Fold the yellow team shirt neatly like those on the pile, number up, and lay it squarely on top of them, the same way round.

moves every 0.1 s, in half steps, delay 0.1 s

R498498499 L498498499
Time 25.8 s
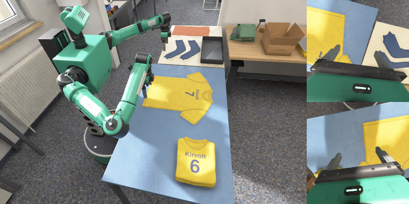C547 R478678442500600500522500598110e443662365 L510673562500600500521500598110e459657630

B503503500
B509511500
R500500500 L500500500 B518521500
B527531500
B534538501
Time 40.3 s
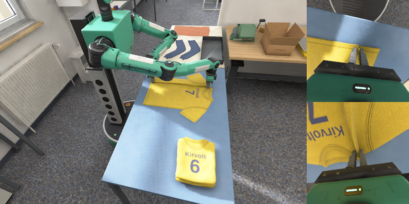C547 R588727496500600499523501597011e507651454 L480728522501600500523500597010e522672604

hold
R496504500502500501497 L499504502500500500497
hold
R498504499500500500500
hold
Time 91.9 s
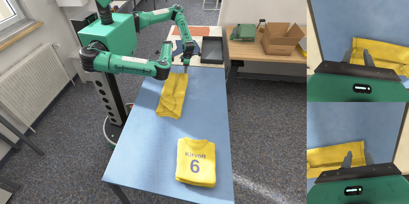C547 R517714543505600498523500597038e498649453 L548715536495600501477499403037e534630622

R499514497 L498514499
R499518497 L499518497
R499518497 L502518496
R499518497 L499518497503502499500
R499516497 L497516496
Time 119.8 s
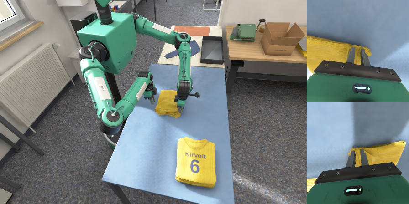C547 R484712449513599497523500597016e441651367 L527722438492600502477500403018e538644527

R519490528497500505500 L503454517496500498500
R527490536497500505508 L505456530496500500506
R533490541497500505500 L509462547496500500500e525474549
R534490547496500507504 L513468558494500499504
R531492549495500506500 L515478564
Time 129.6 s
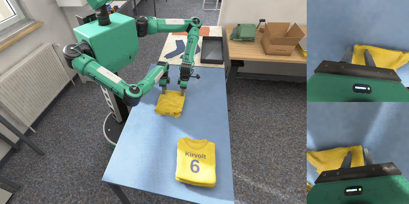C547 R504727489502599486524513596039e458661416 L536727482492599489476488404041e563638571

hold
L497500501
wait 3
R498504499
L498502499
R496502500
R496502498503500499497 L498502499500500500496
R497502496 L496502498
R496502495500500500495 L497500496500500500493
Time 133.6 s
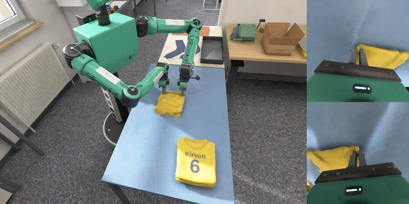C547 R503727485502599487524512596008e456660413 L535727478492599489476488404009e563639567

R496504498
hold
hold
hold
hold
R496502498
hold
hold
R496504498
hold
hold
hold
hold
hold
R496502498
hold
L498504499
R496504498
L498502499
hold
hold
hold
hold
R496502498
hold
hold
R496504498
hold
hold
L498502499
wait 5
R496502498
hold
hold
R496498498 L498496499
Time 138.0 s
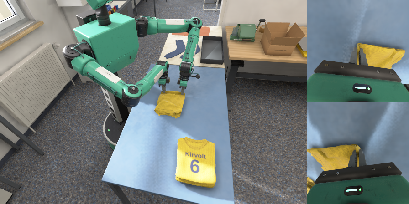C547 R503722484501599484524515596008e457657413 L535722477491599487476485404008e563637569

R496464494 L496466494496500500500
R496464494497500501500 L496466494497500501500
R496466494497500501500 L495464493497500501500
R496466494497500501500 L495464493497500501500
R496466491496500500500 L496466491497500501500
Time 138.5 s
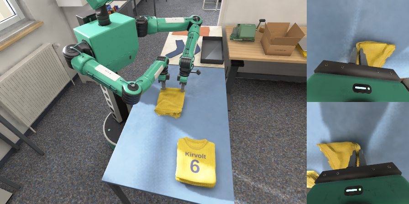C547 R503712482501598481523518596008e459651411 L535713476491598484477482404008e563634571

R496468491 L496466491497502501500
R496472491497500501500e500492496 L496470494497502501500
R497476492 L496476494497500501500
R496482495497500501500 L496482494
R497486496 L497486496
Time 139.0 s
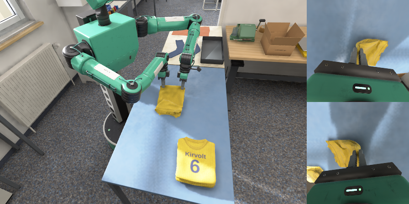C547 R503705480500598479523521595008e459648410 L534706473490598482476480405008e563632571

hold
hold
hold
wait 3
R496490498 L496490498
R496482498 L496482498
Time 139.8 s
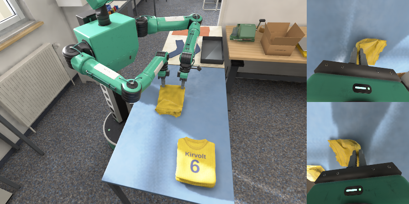C547 R503704480500598478523521595008e459647410 L534705473490598482476480405008e563632571

R496474495503500499500e501472489 L495474497501500498500e502482492
R496468495e503454486 L496468495503500499500e504482488
R496462495504502497500e500460487 L496460494503500499500
R496458495505502498500 L496456495504500500500
R496456494504500500500 L494454495505500498500
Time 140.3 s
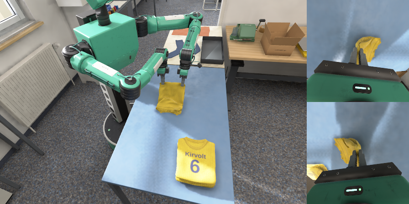C547 R502695479501598482524518595008e459638407 L534696472490598484476482405008e564627569

R496456494504500500500 L494456495
R496456494e497462487 L496456495503500499500
R496454495503500499500e499442488 L497454496504500500500
R496454498505500498500e497454489 L496454498505500498500
R497454496505500498500e494476490 L497454496505498498500
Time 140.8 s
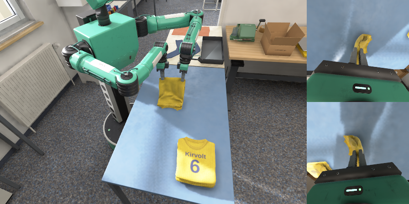C547 R502683478502599486524514596008e458628403 L534684471492599488476486404008e565623566

R498454495505498498500 L496452495505498498500
R500454496505498498500 L497452496505500498500
R499454497505500498500 L501454498505500498500
R501454498504500500500 L504452497505500498500
R504454497504500500500 L502454496505500498500
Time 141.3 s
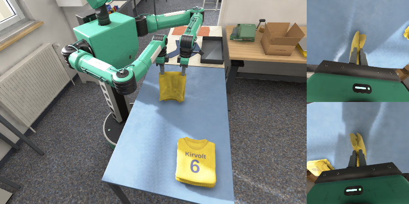C547 R502671477503600490524509597008e457623401 L534671470493599493477491403008e565617563

R505456496505500498500 L502458496505500498500
R505462496505500498500 L505462498504498500500
R507464495505500498500e494470495 L510462498504498500500
R516466495503498499500e495452497 L517464497505500498500e499484488
R523466494503498499500e498464504 L522466496e499480493
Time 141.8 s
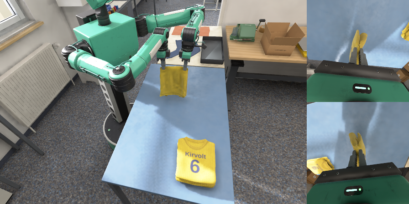C547 R506660475504600495523504597007e455615400 L538661469494600497478496403008e565613560

R530468493503498499500e502480505 L530468495503498499500
R536472491505498498500 L535470493504498497500
R538474492 L538472492505498498500
R537476490504500497500 L538476492
R536478491 L535478493
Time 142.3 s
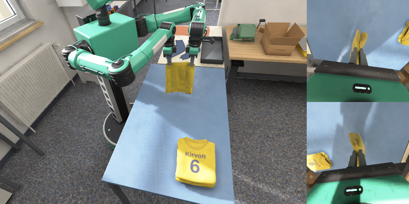C547 R516653473505600499522500598007e456611402 L548654467495600500479499402008e565609559

R535482493 L534480495
R530486493500498500500 L530484495501498498500
R524488492 L525488495
R516492495 L519492494
R511494497 L511494497
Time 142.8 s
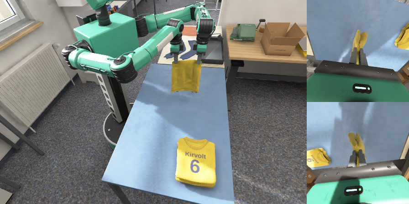C547 R524650471505600499521500598007e458609405 L556650466495600501480500402008e565608557

L503496499
hold
R497498501
hold
hold
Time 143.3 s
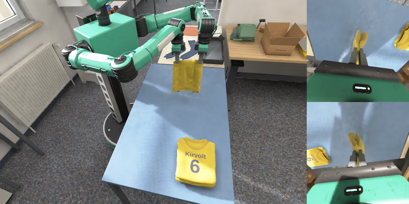C547 R525649471505600499521500598007e459609406 L557650466495600501480500402008e565608557

hold
hold
hold
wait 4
B503497500
B510491500
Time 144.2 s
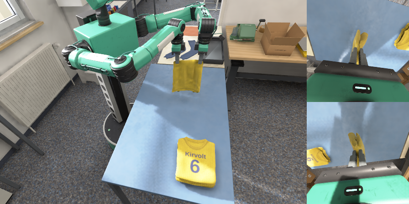C547 R525649471505600499521500598007e459609406 L557650466495600501480500402008e565608557

B518483500
B525477500
B532471500
B538466500
B542461500
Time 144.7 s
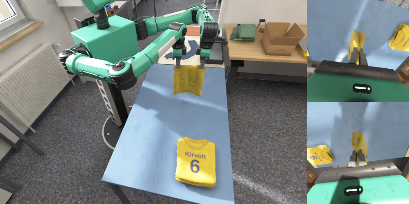C547 R526649453505600499521500598007e459609384 L558650447495600501480500402008e566608536

B545458500
B548456500
B549455500
B549455500
B548457500
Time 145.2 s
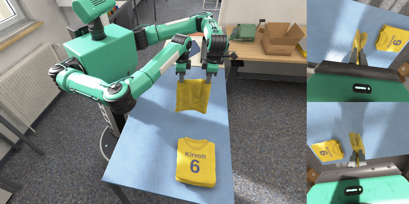C547 R527649418505600499521500598007e461609349 L559650413495600501480500402008e567608501

B545460500
B540463500
B535468500
B529473500
B522479500
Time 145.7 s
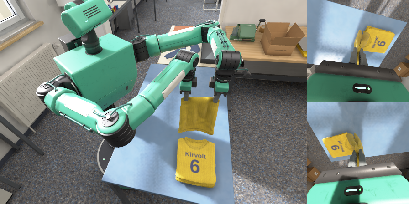C547 R529649390505600499521500598007e462609325 L560650385495600501480500402008e568609477

B515486500
B508493500
hold
hold
hold
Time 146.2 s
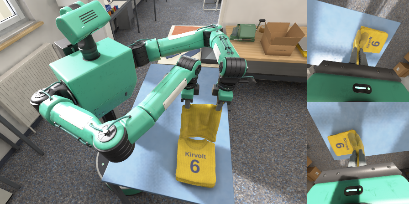C547 R529649381505600499521500598007e462609315 L561650375495600501480500402008e568608467

hold
hold
hold
hold
hold
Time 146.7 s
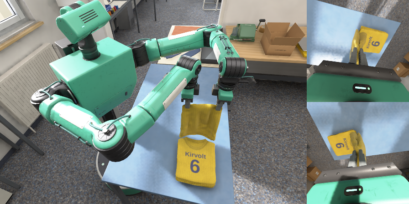C547 R529649380505600499521500598007e462609315 L561650375495600501480500402008e568609467

hold
hold
hold
hold
hold
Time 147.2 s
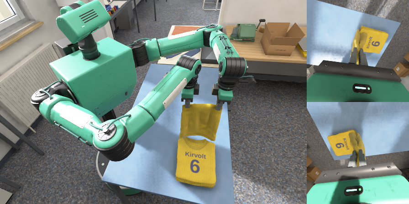C547 R529649380505600499521500598007e462609315 L561650375495600501480500402008e568608467

hold
hold
hold
hold
hold
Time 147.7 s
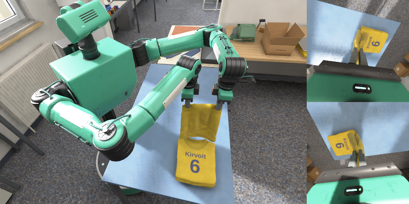C547 R529649380505600499521500598007e462609315 L561650375495600501480500402008e568608467

hold
hold
hold
R497498501503500499500 L496498503503500499500
R498498504505500498500 L498498504505500498500
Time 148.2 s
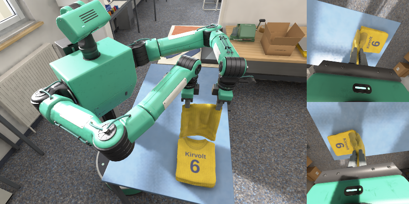C547 R529649381505600499521500598007e462609315 L561650375495600501480500402008e568608467

R497500505508500497500 L498498504510500498500
R496500507513500497500 L499500506513500497500
R498500508515500497500 L500502509515500497500
R500502509515500497500 L500502509515500497500
R498504508516500495500 L498502508515500497500e498488477
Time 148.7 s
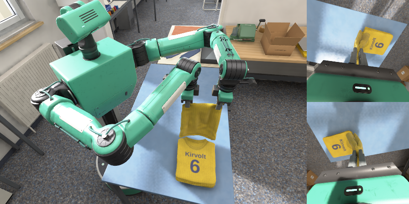C547 R529650382507599510521489597007e461614312 L561651377497599512480511403008e568607462

R499504506516500495500 L498504508518500496500e497482479
R499506506515500497500 L497504505518502496500e497482471
R497506505517500497500 L497506505517502497500e496480473
R497508505518500496500 L497508505515500497500
R497508505516500495500 L500508504516498495500e496484473
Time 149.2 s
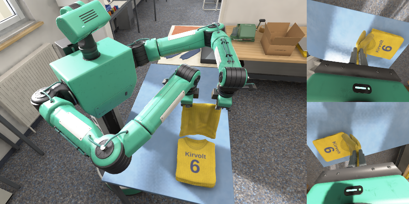C547 R530652384510597524521475595007e458620309 L562653379500597526479525406007e567603458

R497512505515500497500 L498512504518500496500e495484470
R498514504518500496500 L498512504517500497500e495486470
R498516504518500496500 L498516504517500497500e495490470
R498516504515500497500 L498516504516500495500e494490468
R498514504515500497500 L495514504513500496500e495492470
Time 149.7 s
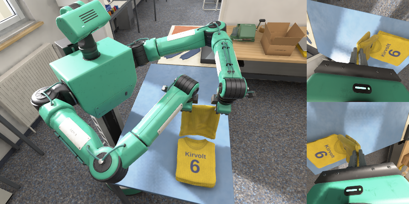C547 R530656385514591540519458589007e454632304 L562657380503591542481542411007e566598449

R497512505513500497500 L496510503511500497500e494488477
R496510503508500497500 L497508501508500497500e493486478
R497506501505500498500 L497506501505500498500e495490484
Le497496487
R497500501 L497498501
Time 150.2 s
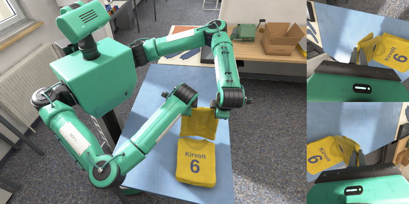C547 R530659386516586548518450585007e452637303 L562660381505587550482550415007e564595445

hold
hold
hold
hold
hold
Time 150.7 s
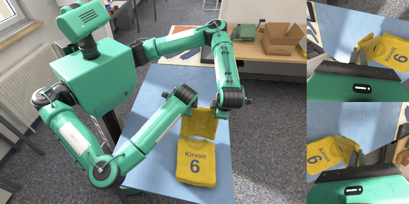C547 R530660386516587548518450585007e452637303 L562660381505587550482550415007e565595445

hold
hold
L497498501502500501500
hold
L496500500
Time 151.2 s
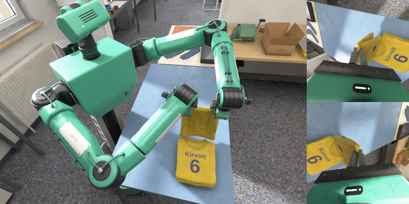C547 R530660386516587548518450585007e452637303 L562660381505586550482550415007e565595445

R496504498 L496504498e497496492
R495510497 L496510495e496492487
R493516492 L495514493e495492484
R493518487 L494518490e495496479
R493516483 L493516483500502500500
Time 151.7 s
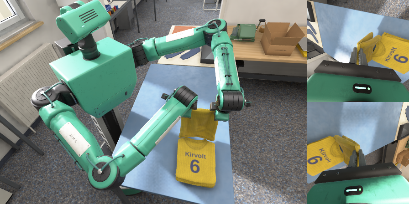C547 R530663384516587548518450585007e451639302 L562663380505586550482550415007e563593442

R493510478 L492510476
R492508471 L490508470
R490506468 L490506468
R488504467 L490504468
R490504468 L489504469
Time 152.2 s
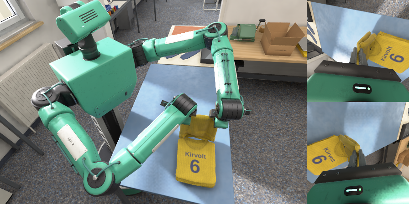C547 R528666377516586548518450585007e446641298 L560667372505586550481550416007e562595434

R490506470 L490506470
R490506470 L491506469
R490506470 L490504468e488504462
R490506468 L489506469e487504460
R490506468 L490506470
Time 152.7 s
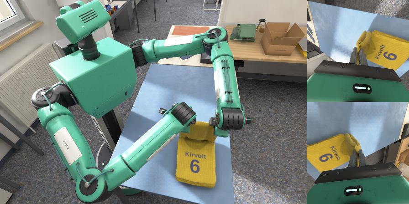C547 R526668368516586548518450585007e441642294 L558669363505586550481550416007e560596425

R490506470 L490506470
R492508471 L490506470
R492508471 L492508471
R492510471 L492510471
R492510471 L491510473
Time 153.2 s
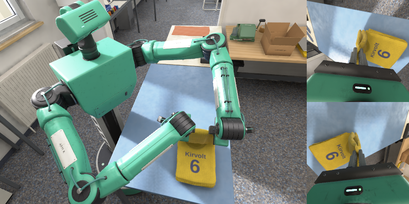C547 R525670361516586548518450585007e437644291 L557671356505586550481550416007e558599418

R491512473 L489510472
R491512473 L491514473
R491514473 L490516475
R491516473 L492516476
R493518474 L493518474e481514466
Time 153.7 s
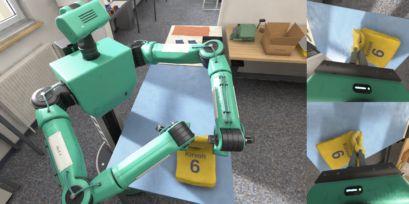C547 R523675352516586548518450585007e431646288 L555676347505586550481550416007e554603409

R492520476 L492518476
R492520476 L492518476
R492518476 L492518476
R494518477 L493518478
R493520478 L493520478
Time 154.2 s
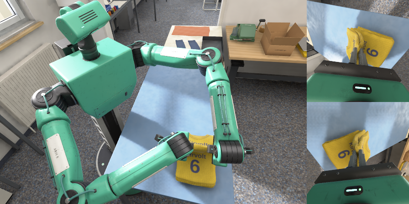C547 R521680345516586548518450585007e427649287 L553681340505586550481550416007e551607403

R493522478 L493520478
R493522478 L492522480
R494522481 L492522480
R496522482 L494522481
R494522481 L494524481
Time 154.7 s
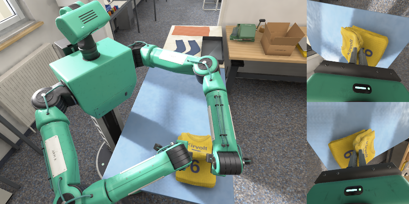C547 R520687339516586548518450585007e423652285 L552688334505586550481550416007e546614395

R494522481 L496524482
R494524481 L493524483e477524470
R496526482 L495524484e475522469
R495524484 L495524484
R495524484 L496526487
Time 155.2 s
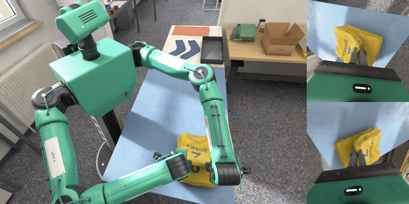C547 R519693334516586548518450585007e420654285 L551694329505586550481550416007e542618390

R495524484 L494526486
R496524487 L496524487
R497522489 L495522488
R496518491 L497516492
R496512494 L497512496
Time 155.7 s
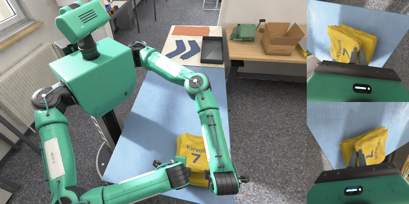C547 R518701329516586548518450585007e418658285 L550702324505586550481550416007e536625385

R497508496 L496506498
L497502501
hold
hold
hold
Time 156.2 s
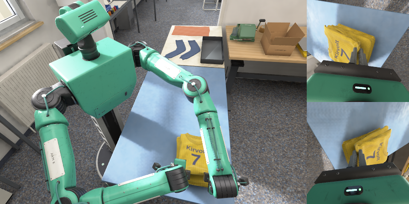C547 R518703328516587548518450585007e417658285 L549704323505586550481550416007e535626384

hold
hold
R501498503 L500496504
hold
L500498504
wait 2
L499498502
R500500500 L500500500
R499502497 L498502499
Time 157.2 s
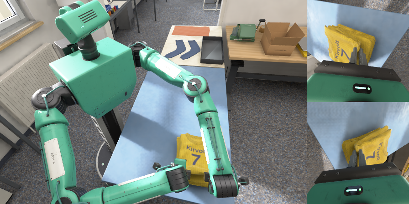C547 R518703328516587548518450585007e418658285 L550704323505586550481550416007e535627384

R497504496 L499504497
R498506495 L497506496
R498508495 L497506496500498500500
R497508496 L498506495
R497508496 L499508497
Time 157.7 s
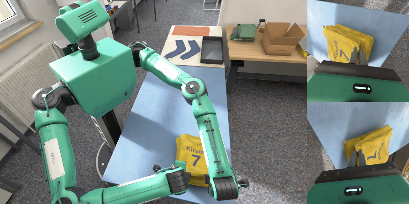C547 R518704326516586548518450585007e417659285 L550705322505586550482550416007e533629382

R498508495 L499508497
R500508496 L499508497
R499508497 L496508498
R499508497500498500500 L498508499
R499508497 L498506499
